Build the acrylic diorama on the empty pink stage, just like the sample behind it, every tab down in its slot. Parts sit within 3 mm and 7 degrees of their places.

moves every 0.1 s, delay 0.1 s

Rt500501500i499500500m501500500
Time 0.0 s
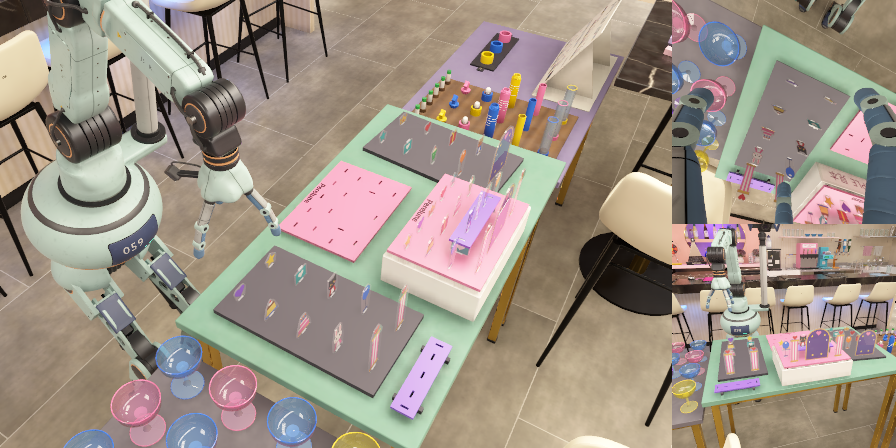C544 R457694450500600501559500581142t500418647i571541647m429541647e393609505

R502503501500503500500t500512500i490494500m510494500
R506507503500508500500
R509512505500512500500t500510499i491495499m509495499
R511515507500515500500t500507499i491495499m509495499
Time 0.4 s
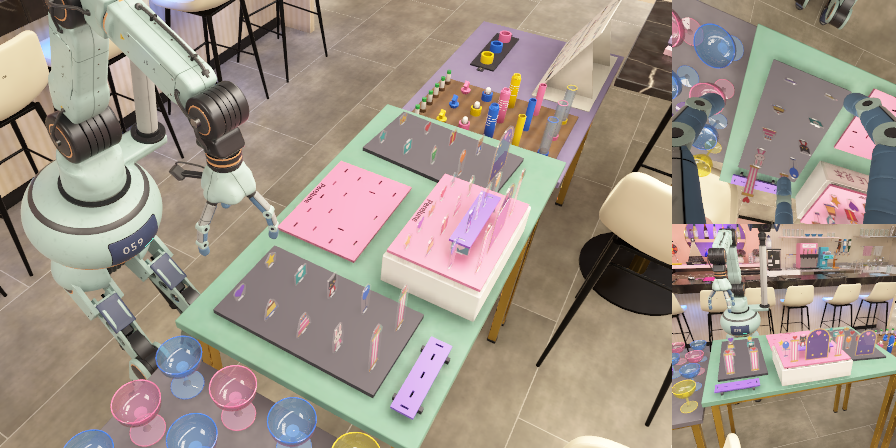C544 R459697451500600501567500574123t500430647i560535647m440535647e394609504

R513516508500517500500t500506500i490495500m510495500
R513516507500518500500t500505500i490494500m510494500
R513517507500518500500t500506500i489494500m511494500
R513517507500518499500t500507500i490494500m510494500
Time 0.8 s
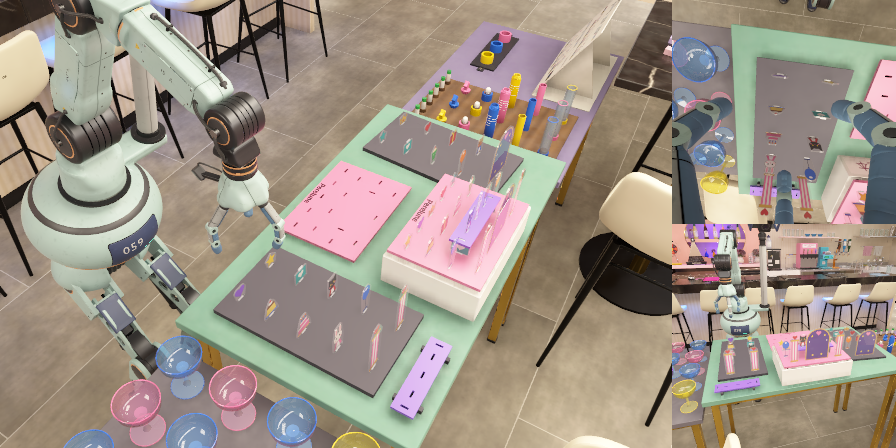C544 R465704455499600500584500554100t500438646i548528647m452528647e398611503

R513517508500518499500t500508500i490494500m510494500
R512517508500517500500t500509500i490494500m510494500
R513516508500517500500t500509500i490494500m510494500
R513516507500517499500t500509500i490494500m510494500
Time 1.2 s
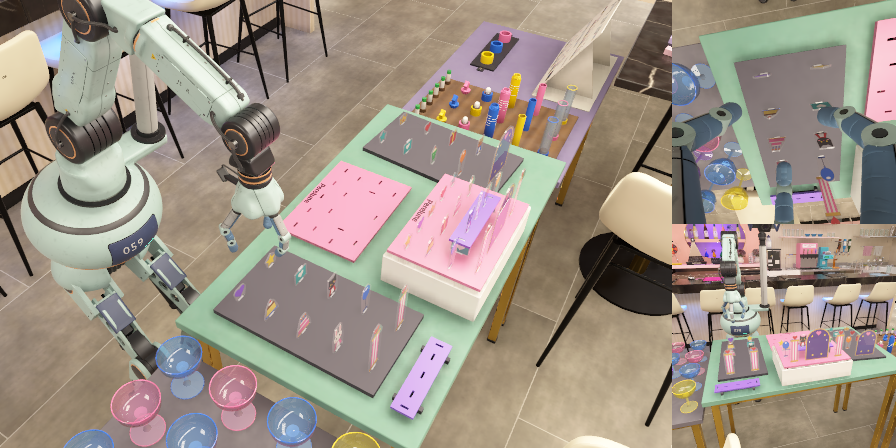C544 R470711458500600500596500529074t500449646i536521647m464521647e403613502

R513516507500518499500t500511500i490494500m510494500
R513517507500518500500t500512500i489494500m511494500
R513517507500518500500t500512500i489494500m511494500
R513517507500518500500t500512500i490494500m510494500
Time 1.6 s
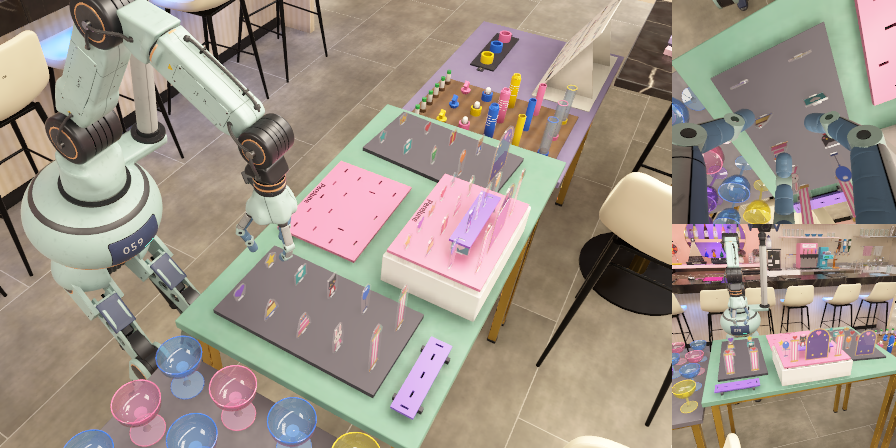C544 R476719462500600500600500502046t500463647i524514647m476514647e408616500

R512517508500517500500t500512500i495497500m505497500
R513517508500517499500t500512500i497498500m503498500
R513517508500518499500t500503499i495497498m505497498
R512518507500518500500t500511495i482490491m518490491
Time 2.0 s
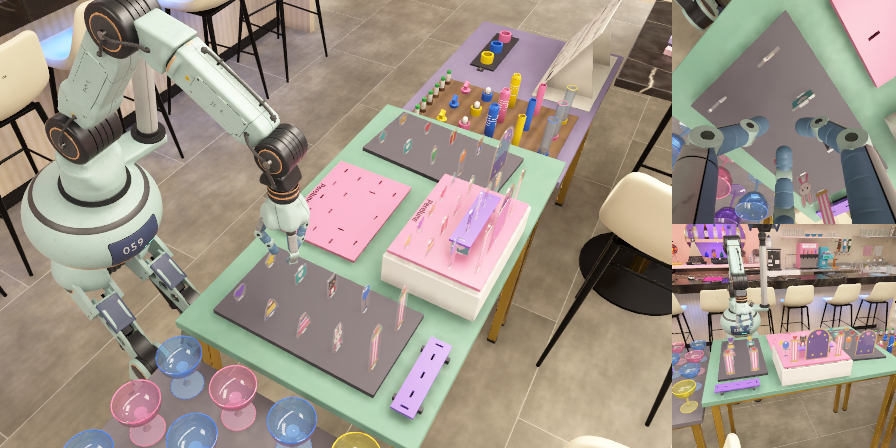C544 R481726465500600500597500476027t500476646i518510647m482510647e414620499

R513518507500517500500t500504499i495497498m505497498
R513518507500517500500t500512496i489494494m511494494
R510516506500514499500t500499503i510505505m490505505
R507513504500509499500
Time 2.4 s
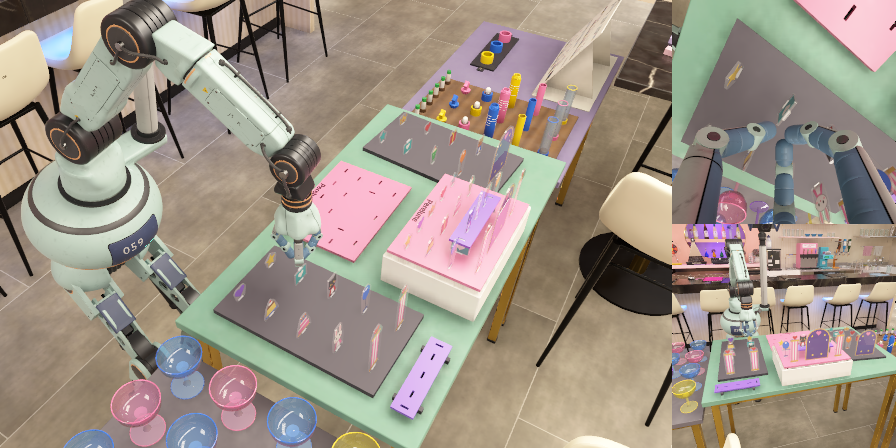C544 R487735468500600500587500451012t500483645i511506644m489506644e419624498

R503507502500505500500t500495503
hold
R500500500
R500500500
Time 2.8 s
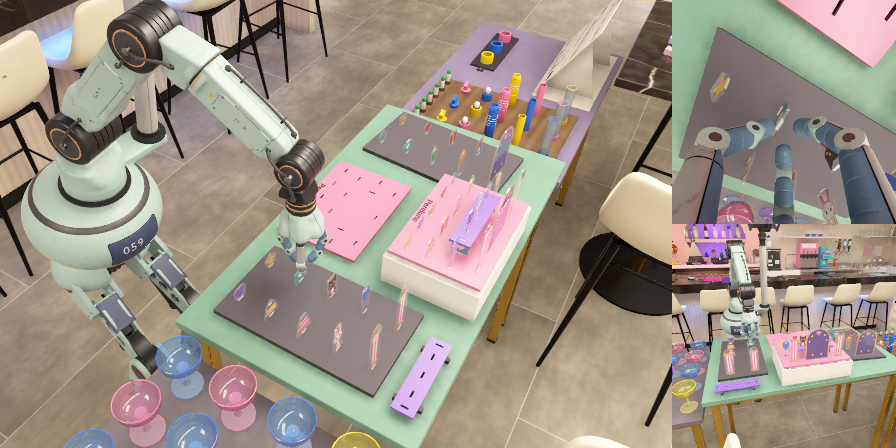C544 R487736469500600500586500449024t500480647i517510647m483510647e420625498

Rt500501500i498499500m502499500
R500506500t500505500i495498500m505498500
R499516499i495497500
R499521498t500505500i495497500m505497500
R499519499t500505500i495497500m505497500
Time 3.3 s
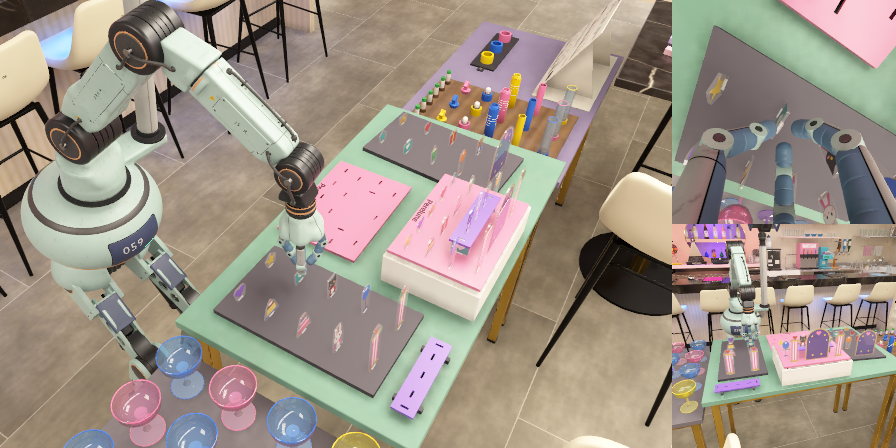C544 R487742468500600500586500449014t500485647i513507647m487508647e422627497

R499511501t500505500i495497500m505497500
R499504501t500505500i495497499m505497499
R499501501t500499500i494497499
Rt500502499i498498499m502498499
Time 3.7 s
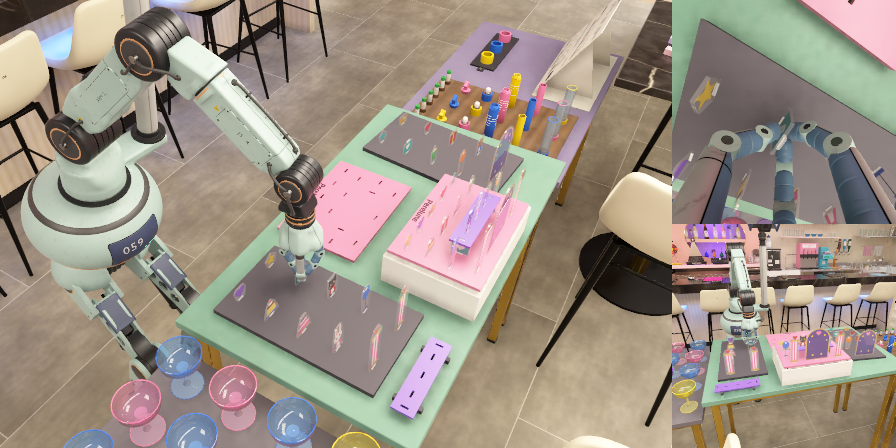C544 R487744468500600500586500449005t500488647i509506647m491506647e423628497

Rt500514492i484490489m516490489
Rt500525485i472483476m528483476
Rt500531478i466480465m534480466
Ri467480467m532480468
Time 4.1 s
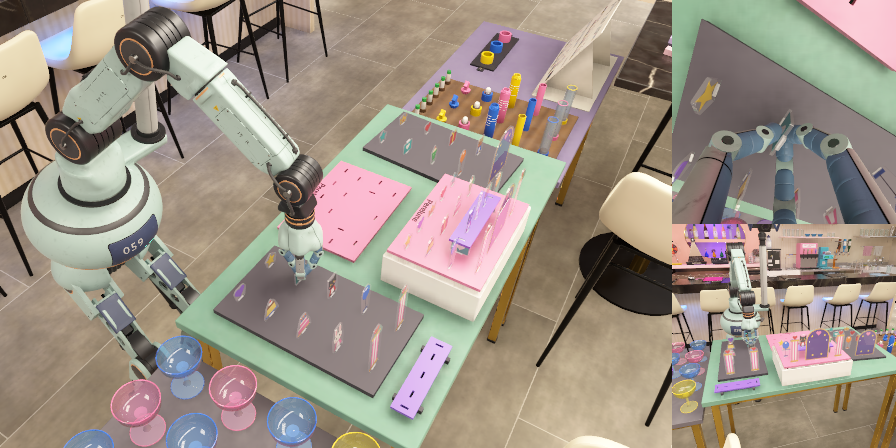C544 R486745469500600500586500449000t500490646i505504646m494504645e423628497

Rt500529480m532480468
R500497500i468480467
R500491500
R501485502500498500500
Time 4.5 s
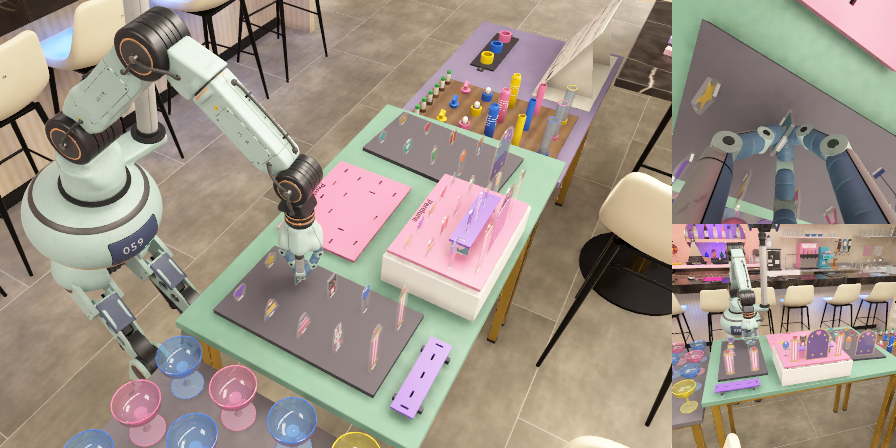C544 R486744469500600500586500449000t500491646i505504645m495504645e423628497

R503482505500494500500t500528480
R505484509500489500500
R507491513500485500500
R509496516500482500500
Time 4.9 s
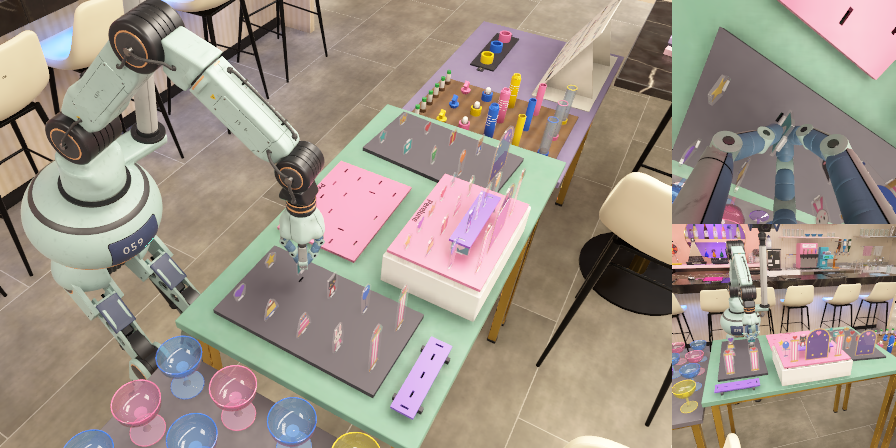C544 R488737471500600500591500460000t500491646i505504645m495504645e421625500

R509499517500482500500
R509500516500482500500
R509500516500482500500
R509501516500482500500
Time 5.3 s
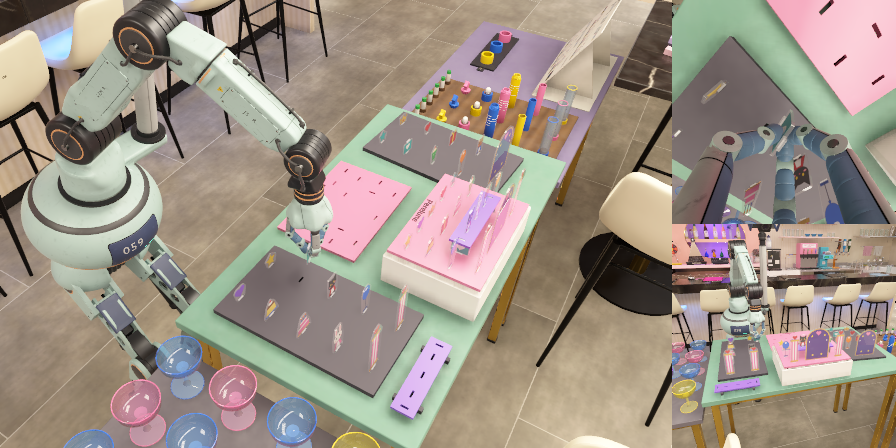C544 R492736480500600500599500489000t500491646i505504645m495504645e423626502

R509501516500482500500
R509501516500482500500
R509501516500482500500
R509501516500482500500
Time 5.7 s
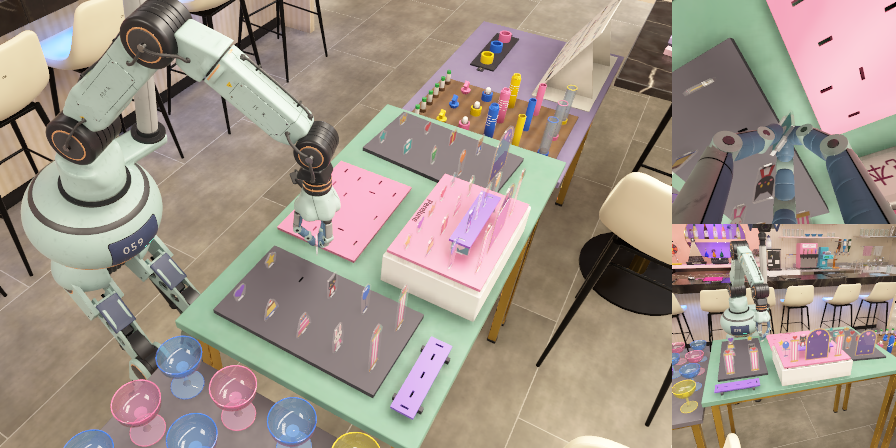C544 R496737486500600500599500514000t500491646i505504645m495504645e425627505

R509500516500482500500
R509500516500482501500
R509501517500482501500
R509502516500482500500
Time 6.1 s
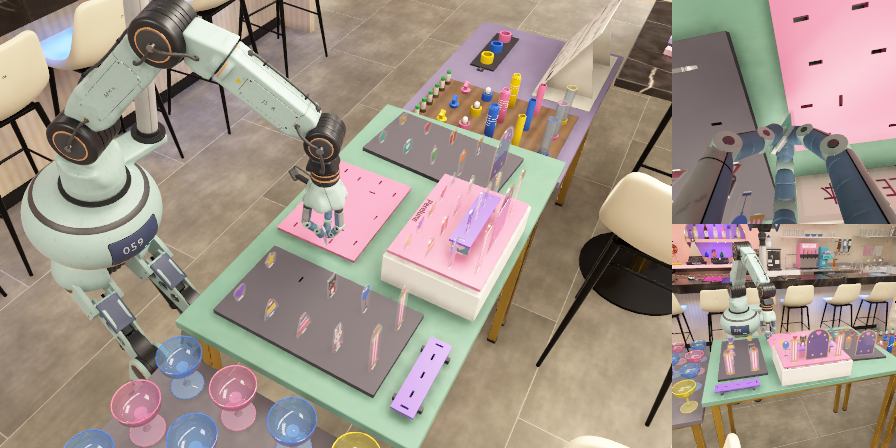C544 R499737493499600499592501540000t500491646i505504645m495504645e427628508

R509501516500482500500
R509500516500482500500
R509501516500482500500
R508502516500482500500
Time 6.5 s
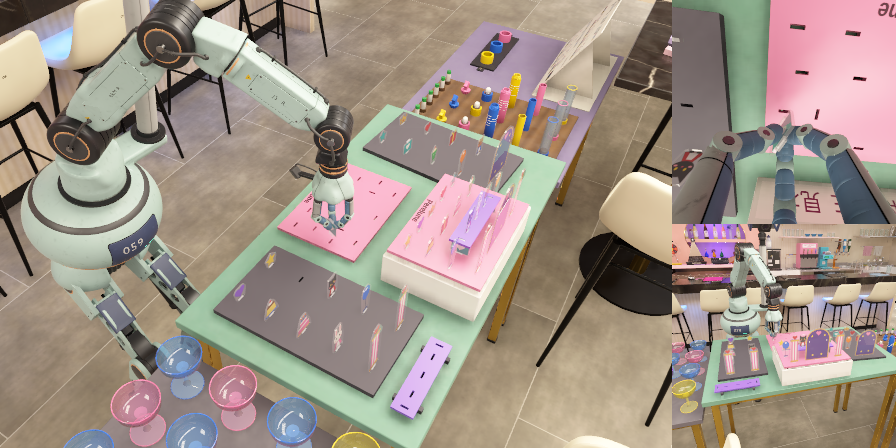C544 R503737500499600499577501563000t500491646i505504645m495504645e430629510

R508502516500482500500
R509503516500482500500
R509505515500483500500
R506507511500488500500
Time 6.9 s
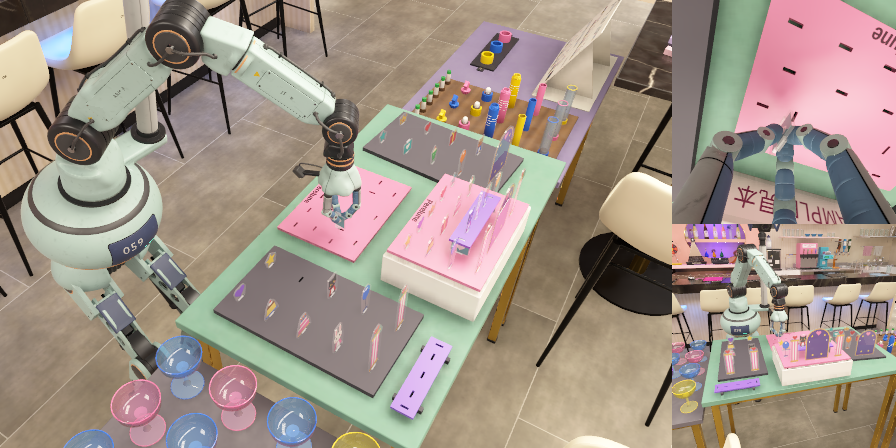C544 R507739507499600499557501582000t500491646i505504645m495504645e433632513

R502508505
R500506501500499500500
R500503500
hold
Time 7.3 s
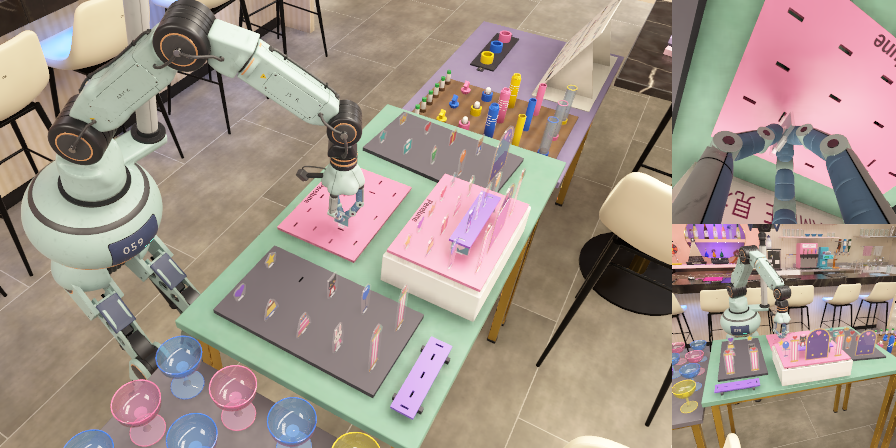C544 R508741509499600499551502586000t500491646i505504645m495504645e434633514

hold
R499502500
R499503500
R500504500
R501505500
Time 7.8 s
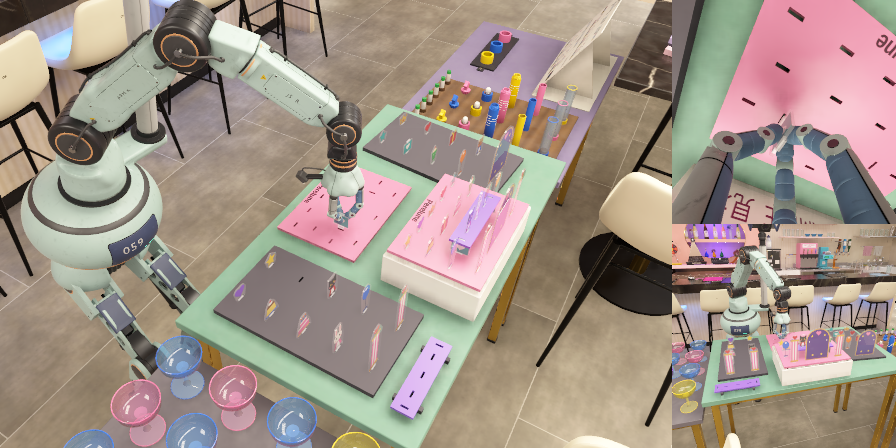C544 R508742509499600499551501586000t500491646i505504645m495504645e434633514

R500506500
R499507500
hold
R500502500
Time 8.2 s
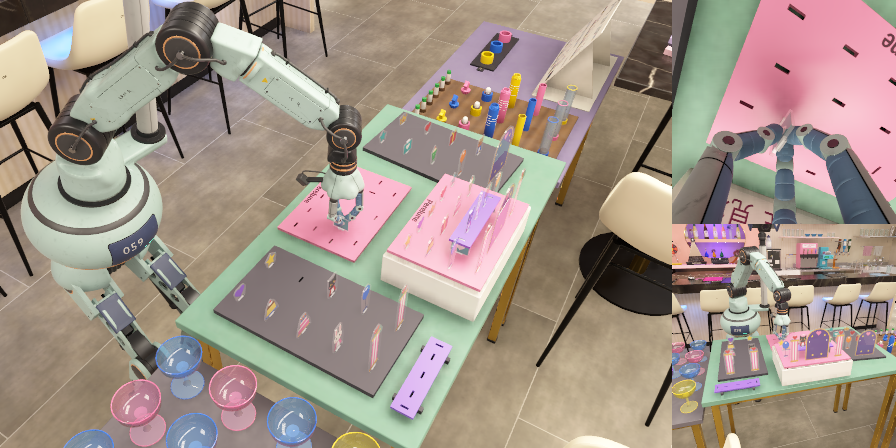C544 R508745509499600499551502586000t500491646i505504645m495504645e435634514

hold
hold
Rt500515491i482488486m518489486
R500502500t500499500i499500500m501500500
Rt500498500i502501500m498501500
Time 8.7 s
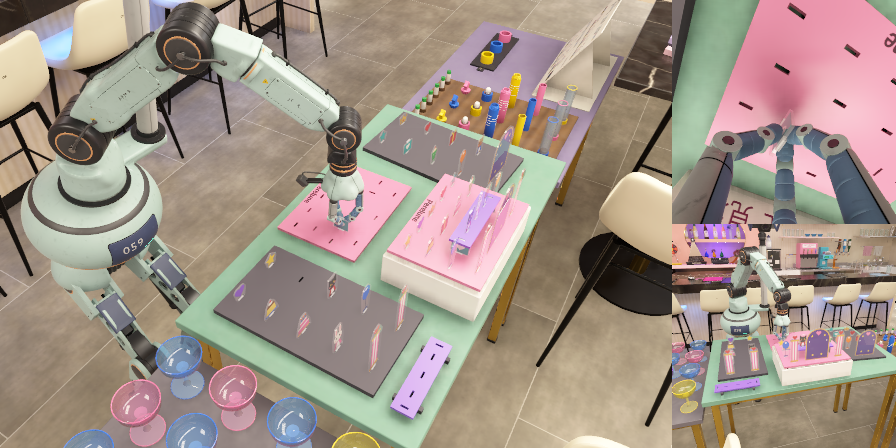C544 R508745509499600499551501586002t500489646i506505646m494505646e435634514

R500501500t500496500i503502500m497502500
R500494500t500491500i509505500m491504500
R500485501t500490500i509504500
R499473504500503500500t500495501i508503501m493503501
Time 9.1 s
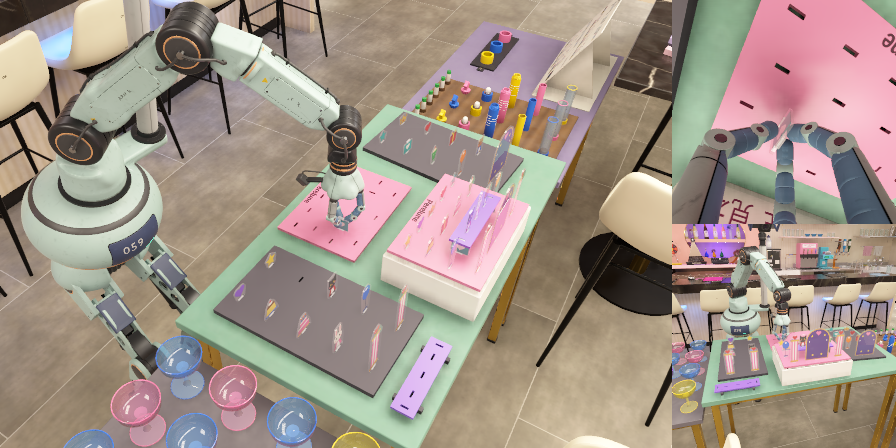C544 R508742509499600499551501586017t500481646i512509646m487508646e434633514

R498465507500506500500m496502501
R498466512500511500500t500501500
R497475517500515500500
R496484520501517500500i501500500m499500500
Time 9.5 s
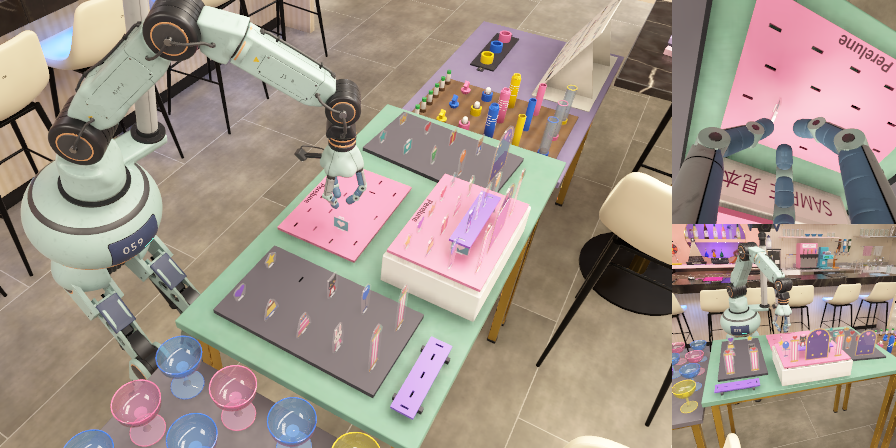C544 R507729515500600499563501577023t500480647i516510647m484510647e429627516

R496490520501517500500
R497494520500517500500
R497496520500518500500
R496498521500519500500
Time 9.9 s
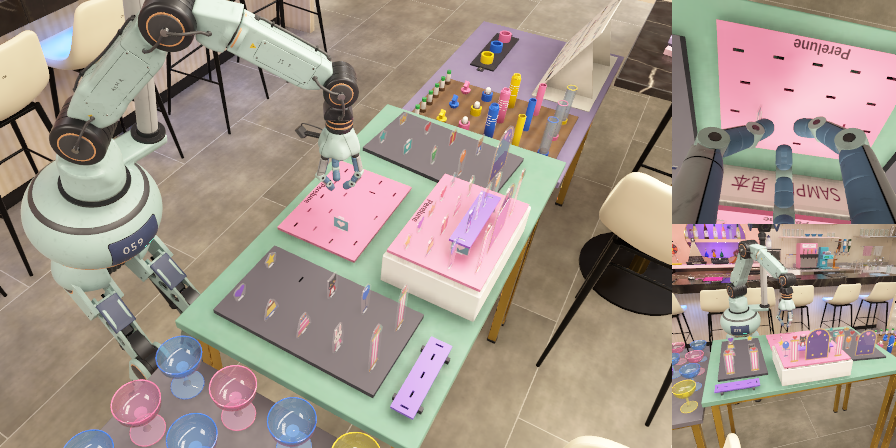C544 R505725523499600499582501558023t500480646i517510647m483510646e426625520

R496500521501518500500
R496501521501518500500
R496502521500518500500
R496503521500518500500
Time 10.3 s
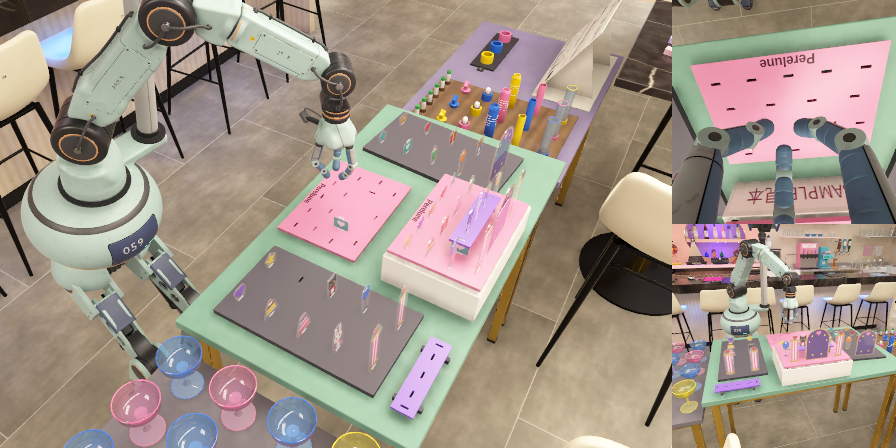C544 R503726534499600499595501530023t500480646i517510647m483510646e426624523

R496504521501518500500
R496505521501518499500
R497505520500518499500
R496505521500518500500
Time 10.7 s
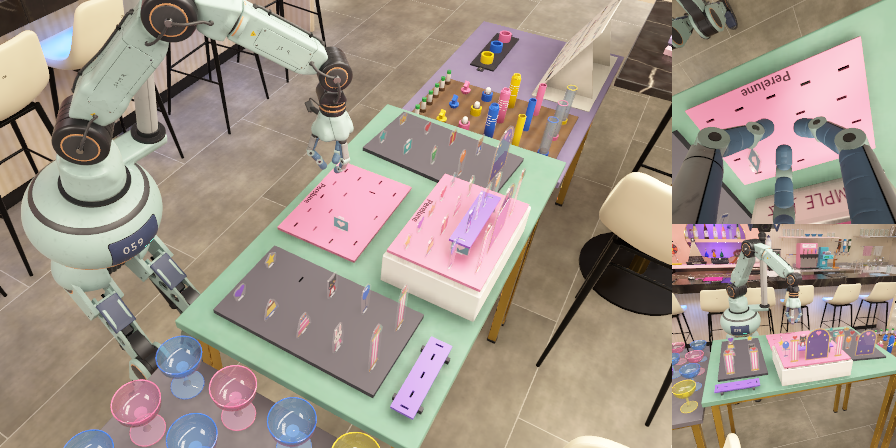C544 R501728543500600499600500503023t500480646i517510647m483510646e426624526

R496505520500518500500
R496505521500518500500
R496505521501518500500
R497505521501518500500
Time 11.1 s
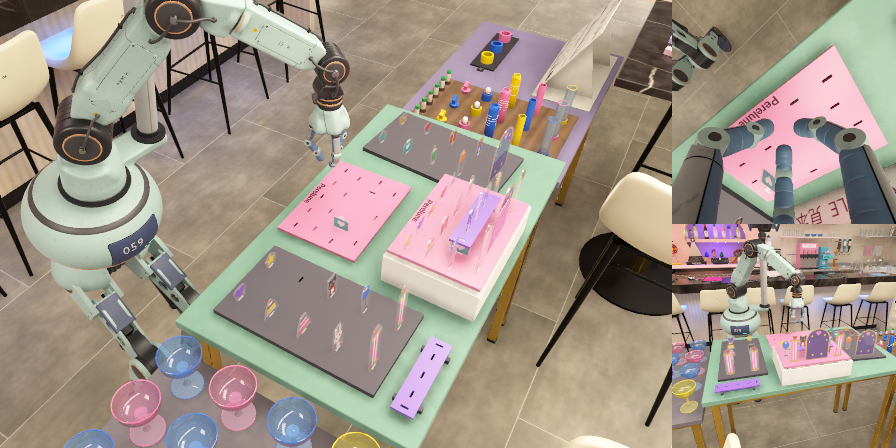C544 R499730551499600499598500479023t500480646i517510647m483510646e426624530

R497505520500518499500
R496506520500518499500
R496506521501518500500
R496507521501518500500
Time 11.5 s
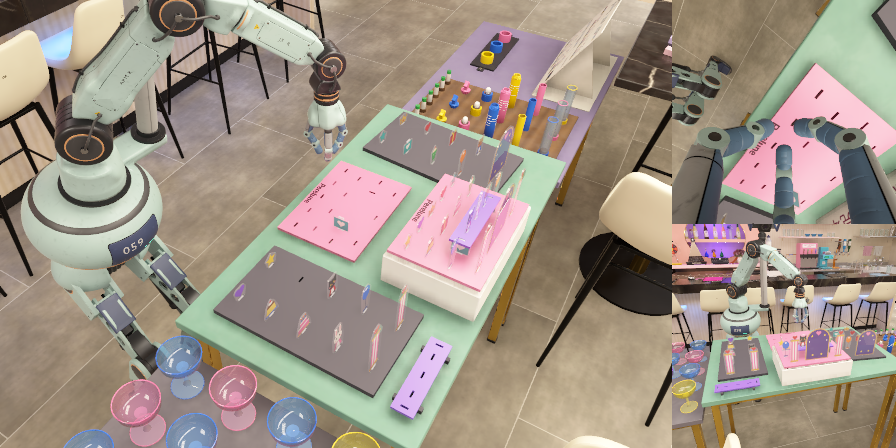C544 R497732560500600500588500453023t500480646i517510647m483510646e427625534

R496507520500517500500
R497506516500514500500
R498506511501510500500
R499504505501505500500
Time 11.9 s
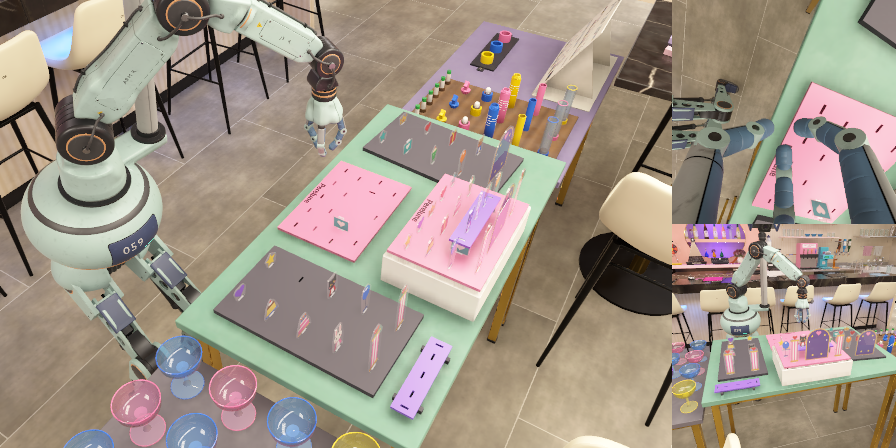C544 R496735567500600500576500435023t500480646i517510647m483510646e428626537

hold
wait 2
B504503501
B511509504
B519516507
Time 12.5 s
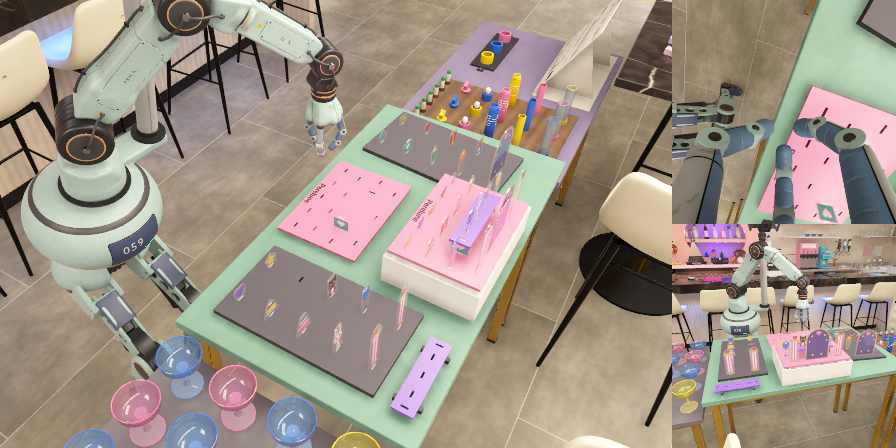C544 R497735567500600500576500435023t500480646i517510647m483510646e430626537

B526522509
B533527510
B538531512
B540533513
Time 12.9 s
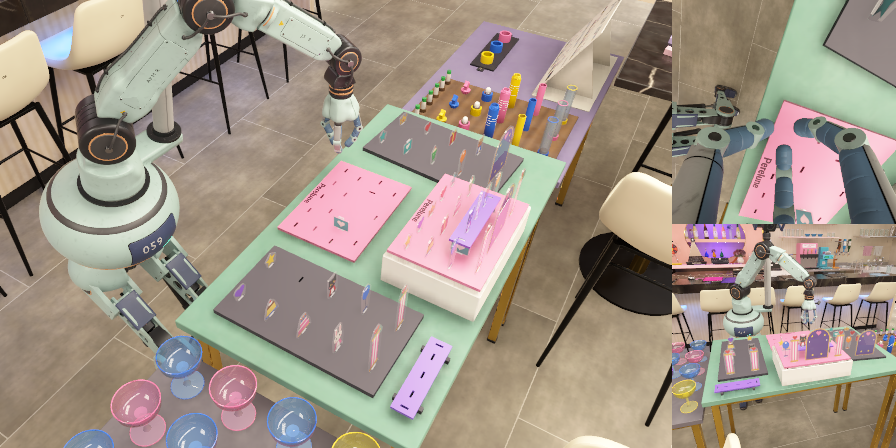C544 R511735572500600500578500437023t500480646i517510647m483510646e447626540

B541535514
B541535514
B541534514
B538532513
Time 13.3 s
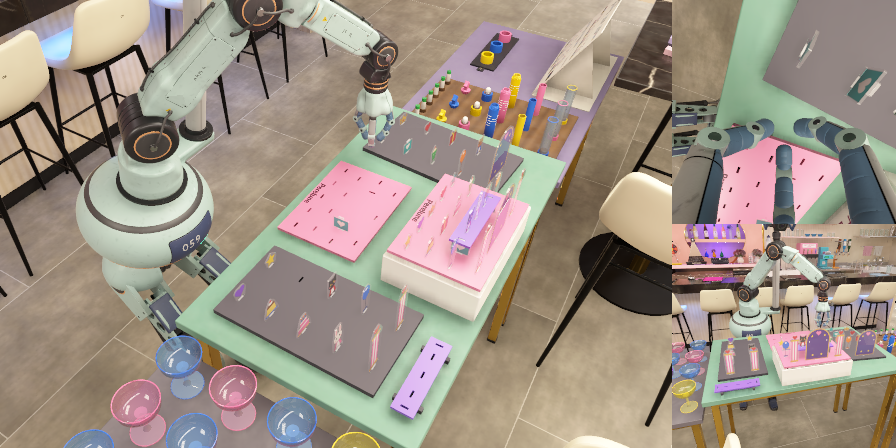C544 R536735581500600500581500441023t500480646i517510647m483510646e470626545

B534528511
B529524510
B522518508
B515512505
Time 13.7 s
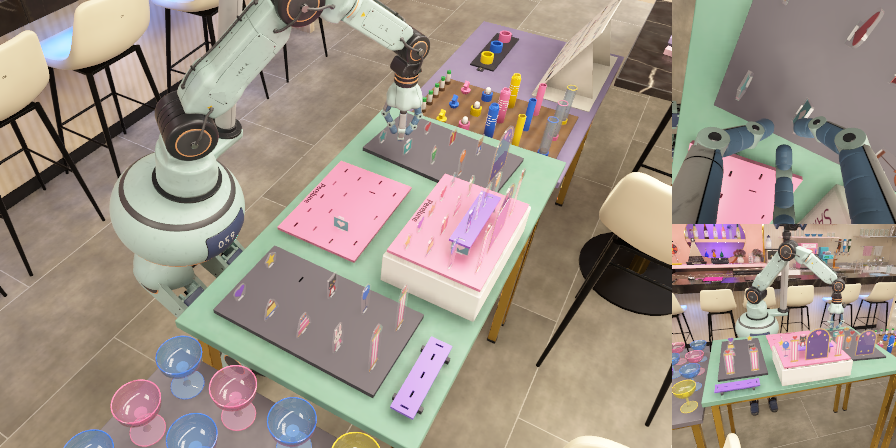C544 R550736586500600500582501443023t500480646i517510647m483510646e486626549

B507506502
hold
hold
hold
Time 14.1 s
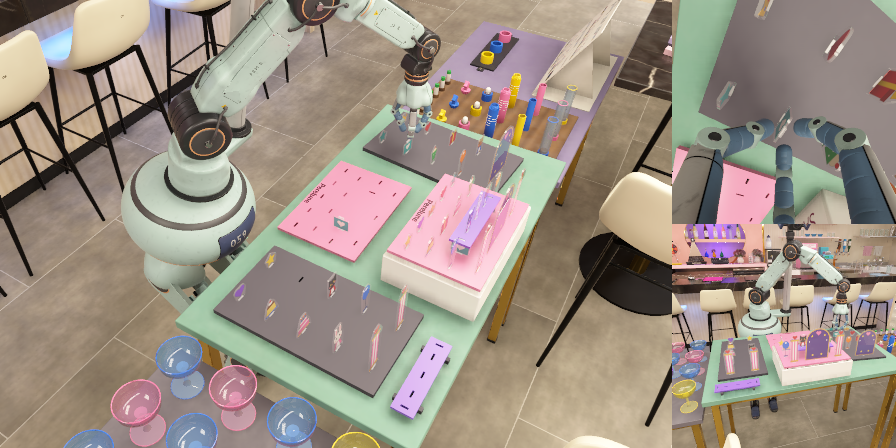C544 R552735588500600500583500444023t500480646i517510647m483510646e488626550

hold
R503506494500501500500t500502500i498499500m502499500
R504512489t500505500i496497500m504498500
R502520491i496497500
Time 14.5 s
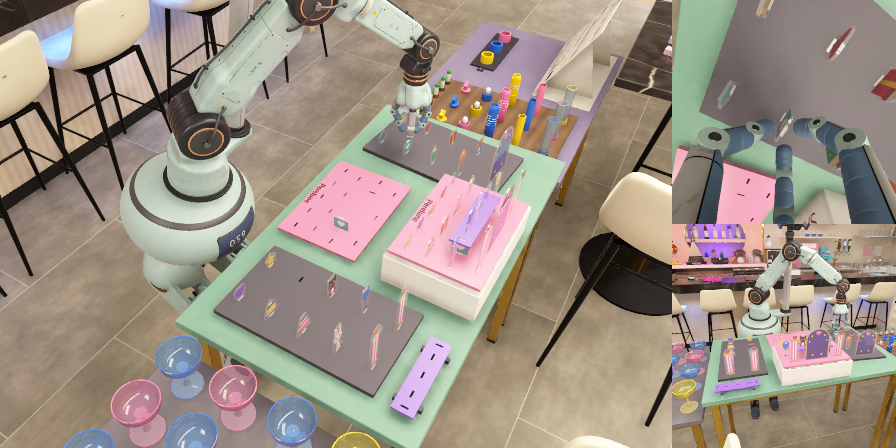C544 R553737586500600500582500443022t500481646i516509647m484509647e490627549

R500523498t500505500i495497500m504497500
R499516501t500504500i495498500m504497500
Rt500504500i495498500m504497500
Rt500505500i495497500m505498500
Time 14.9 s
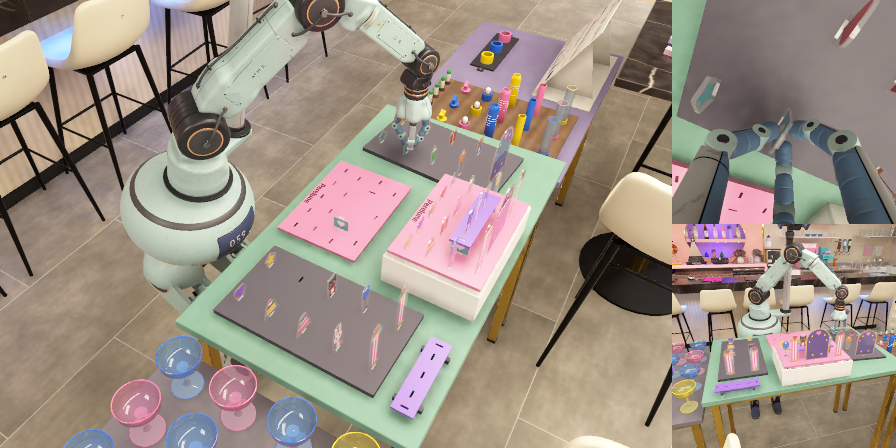C544 R553745585500600500582500443010t500487646i511506647m488506647e492630550

R500500500t500499500i495497500m505497500
Ri494496499m500500499
Rt500508496i492495494m507495495
Rt500520490i479487483m521488484
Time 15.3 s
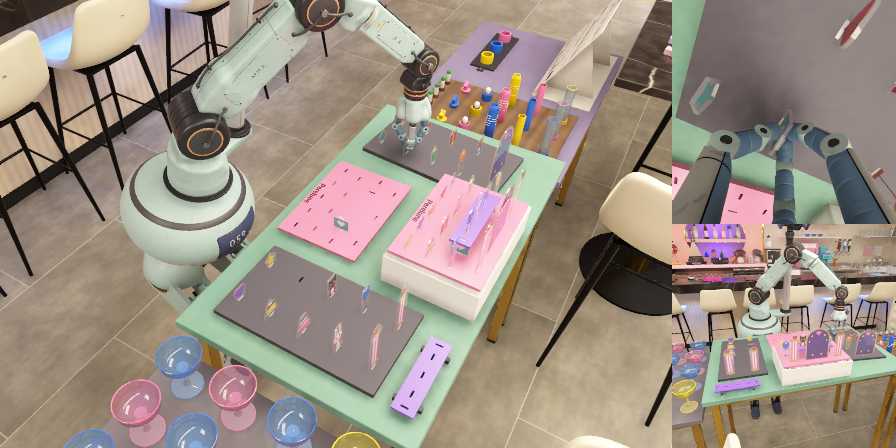C544 R553745585500600500582500443005t500486647i506504647m491505647e492630550

Rt500529481i470482470m532482471
R500499500t500530479i468480467m533480468
R500494500
R500488499
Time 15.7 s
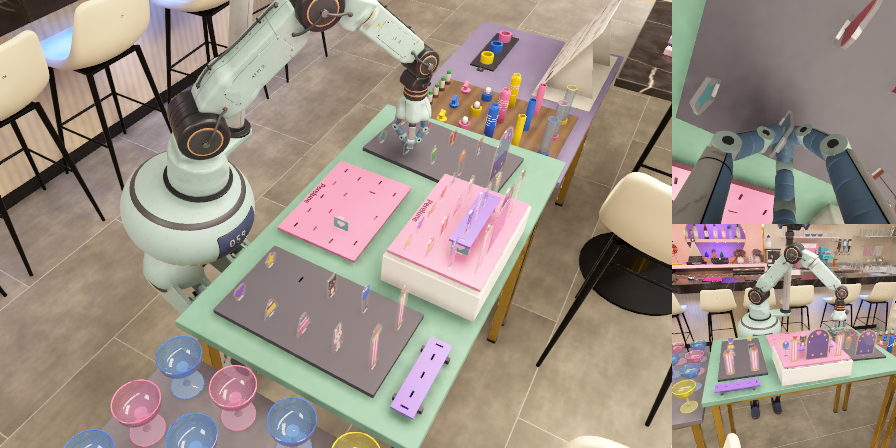C544 R553744585500600500582500443000t500491646i504504645m494504645e491629550

R498485496500496500500
R495485492499491500500
R492489488499486500500
R490493485500483501500
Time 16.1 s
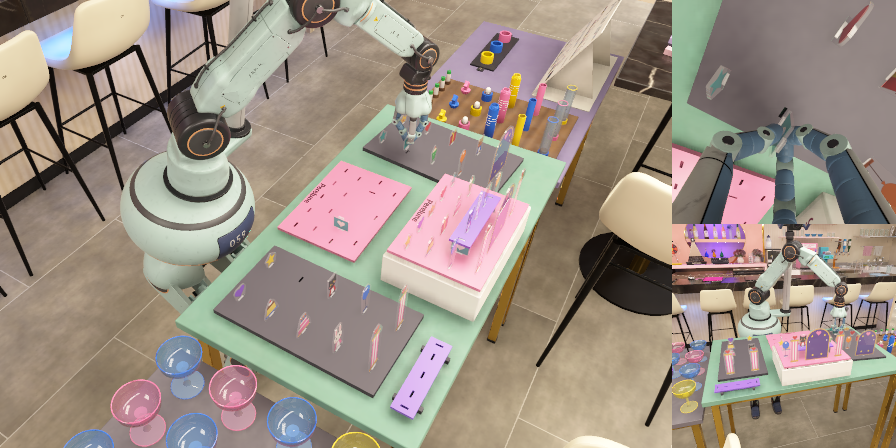C544 R552738582500600500587500451000t500491646i504504645m495504645e488625547

R490496484500482501500
R490498484500481500500
R489498484500481500500
R489499483499481501500
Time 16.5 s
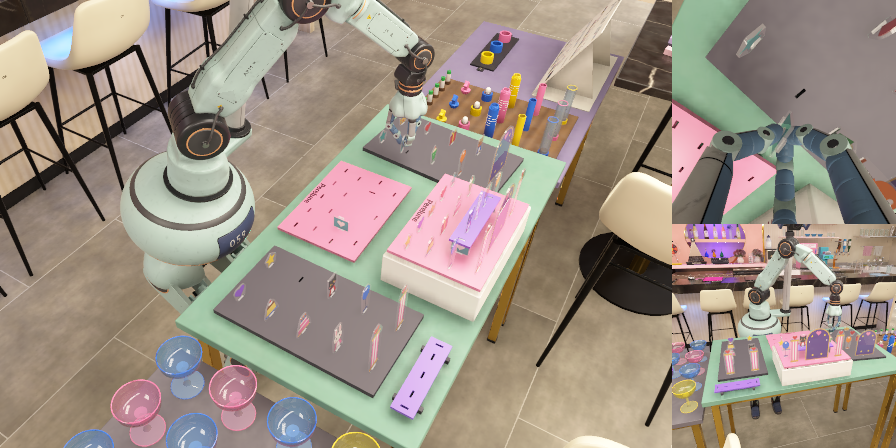C544 R547737575500600500597500476000t500491646i504504645m495504645e484621543

R489499483499481501500
R489499484500481500500
R490499484500481500500
R490500484499482501500
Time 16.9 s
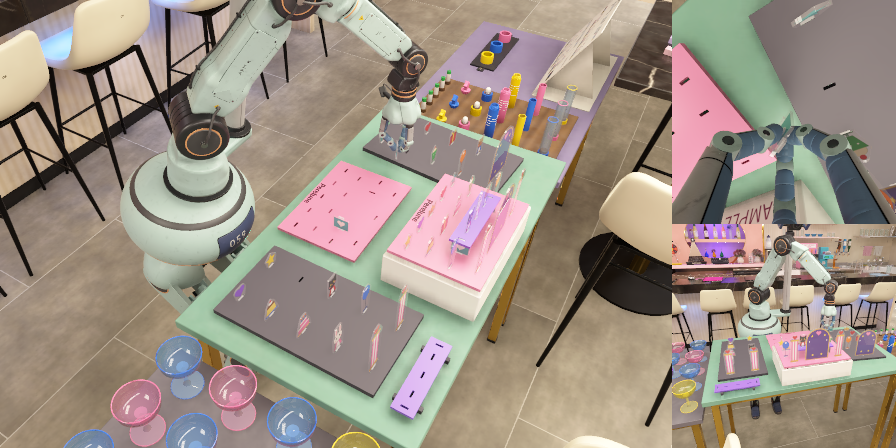C544 R543736568500600500600500505000t500491646i504504645m495504645e480618539

R490500484499481501500
R489500484500481500500
R489499484500481500500
R490500484499481501500
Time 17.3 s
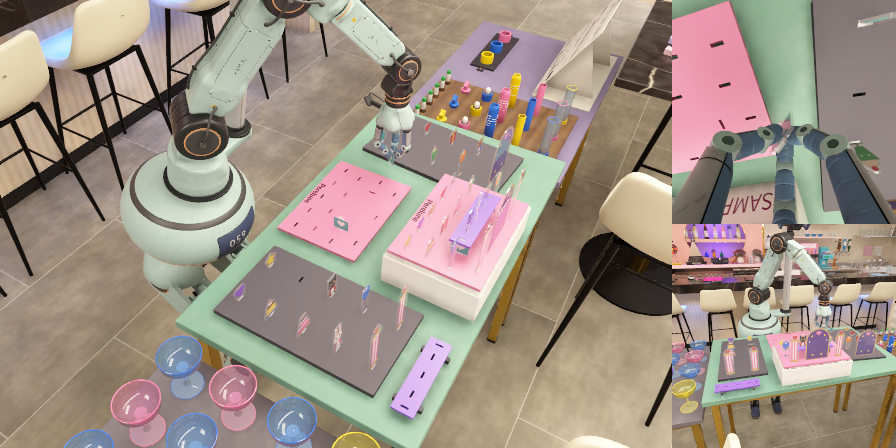C544 R538736560500600499593501537000t500491646i504504645m495504645e477616536

R490501483499481501500
R490501484500482500500
R489501484500482500500
R489501484500481501500
